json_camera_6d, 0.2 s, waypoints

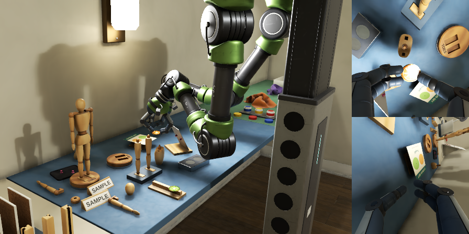R -114 29 1671, -53 72 -45, -43 -68 -59, 14, tips 0 -16 146, 12 15 147, -12 15 147. L -80 66 1409, -7 95 31, -100 -8 2, 24, tips 0 21 129, 12 -21 131, -12 -19 130. Base. Camera 594, 3 -96 -29
{"right": {"position": [-0.114, 0.029, 1.671], "rotation": [0.732, 0.112, -0.672, -0.433, -0.685, -0.586], "gripper": 0.014, "thumb": [0.000, -0.016, 0.146], "index": [0.012, 0.015, 0.147], "middle": [-0.012, 0.015, 0.147]}, "left": {"position": [-0.080, 0.066, 1.409], "rotation": [-0.042, 0.305, -0.952, -0.997, -0.078, 0.019], "gripper": 0.024, "thumb": [0.000, 0.021, 0.129], "index": [0.012, -0.021, 0.131], "middle": [-0.012, -0.019, 0.130]}, "base": [0.000, 0.000, 0.000]}

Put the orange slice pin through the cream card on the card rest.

{"right": {"position": [-0.114, 0.029, 1.671], "rotation": [0.732, 0.112, -0.672, -0.433, -0.685, -0.586], "gripper": 0.014, "thumb": [0.000, -0.017, 0.145], "index": [0.012, 0.015, 0.147], "middle": [-0.012, 0.015, 0.147]}, "left": {"position": [-0.144, 0.064, 1.462], "rotation": [-0.257, 0.261, -0.931, -0.964, -0.132, 0.230], "gripper": 0.009, "thumb": [0.000, 0.019, 0.128], "index": [0.012, -0.019, 0.130], "middle": [-0.012, -0.018, 0.130]}, "base": [0.000, 0.000, 0.000]}
